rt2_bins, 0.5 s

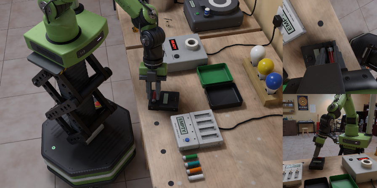R 517 -51 55, 18 -26 -95, -88 -47 -3, 21. Camera 1017 -748 1029, -41 52 -75, 81 58 -4

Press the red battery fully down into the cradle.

0 128 128 130 128 128 128 232
